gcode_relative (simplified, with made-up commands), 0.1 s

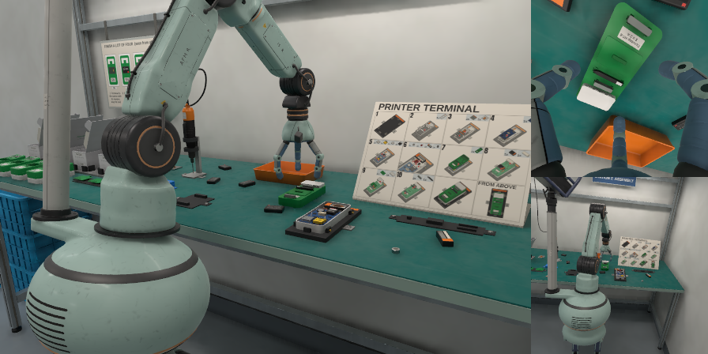R 434 -94 884, 0 1 -100, 0 100 1, 101, tips 0 -59 147, 50 30 147, -51 29 147. Base. Camera -577 -651 1172, 81 54 -25, 55 -84 -4

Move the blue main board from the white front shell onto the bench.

G91 G1 X-7.7 Y-6.4 Z0.3 A0.0 B0.0 C0.0 S79.4
